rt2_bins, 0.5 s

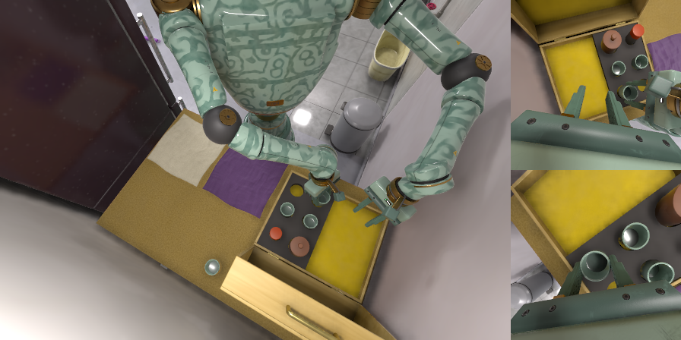R 457 123 79, 25 16 -95, 54 -84 0, 48. L 556 192 200, 18 -36 -91, -90 -44 -1, 38. Base. Camera 656 -112 880, -38 2 -93, 12 99 -2

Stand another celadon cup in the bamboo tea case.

0 127 128 120 128 128 128 164 128 128 128 128 128 128 167 128 128 128
